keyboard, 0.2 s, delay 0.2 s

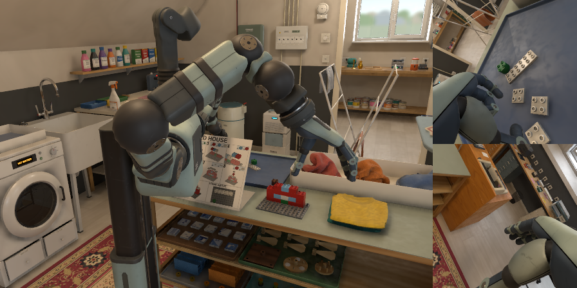R 196 259 600, 0 100 0, 99 0 -12, 81, tips 13 -10 103, 18 89 104, 3 90 105, -11 90 102. L 61 617 1643, -2 100 -1, -76 -2 -65, 29, tips 13 -11 91, 13 -68 91, 5 -37 62, -8 -34 56. Base. Camera 701, -1 31 95, 100 2 0

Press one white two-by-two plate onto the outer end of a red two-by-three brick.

L> a4 f14 w1
